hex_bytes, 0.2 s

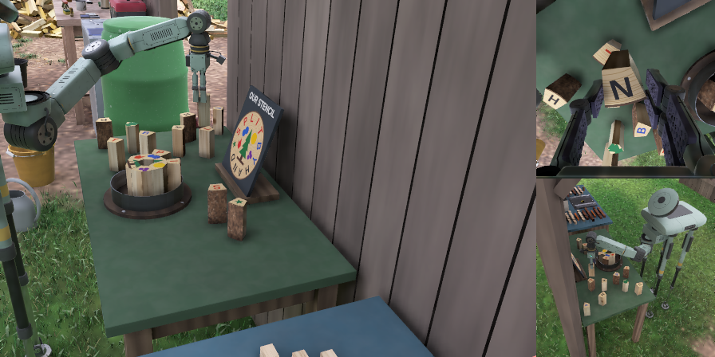R -209 525 1700, 1 100 1, -8 1 -100, 47. Base. Camera 775, 2 44 90, 100 -4 0

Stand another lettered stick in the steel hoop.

6C2A017EC8137F47E4A96800800800
